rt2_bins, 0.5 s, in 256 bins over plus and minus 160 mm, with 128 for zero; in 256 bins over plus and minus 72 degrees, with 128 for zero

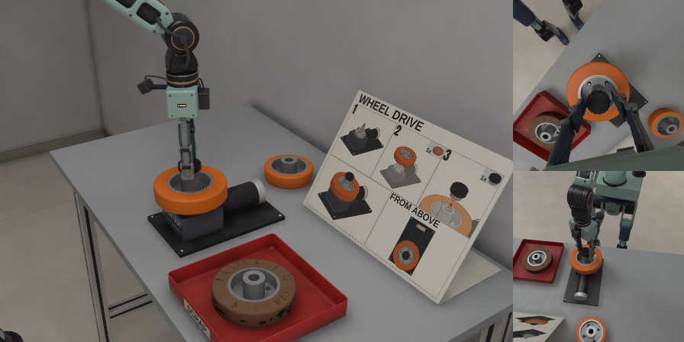R 559 -18 168, 1 -1 -100, 39 92 0, 59. Base. Camera 236 -1091 779, 36 79 -49, 91 -41 0

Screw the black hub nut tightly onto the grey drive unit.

0 128 127 127 127 128 231 146 128 128 128
